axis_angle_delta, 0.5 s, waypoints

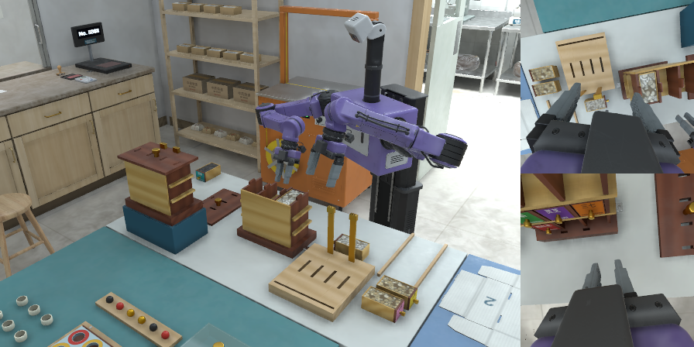R 424 -52 139, 36 21 -91, 50 -87 0, 28. L 486 311 325, 32 2 -95, 7 -100 0, 94. Base. Camera 1241 1443 1009, -39 -81 -44, -89 45 -3

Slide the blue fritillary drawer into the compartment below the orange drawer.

right position: 0.0 0.3 0.0; rotation: -0.08 0.00 1.00 0.5
left position: -0.2 0.3 0.0; rotation: -0.83 -0.55 -0.08 0.2
base: -0.2 0.0 13.3
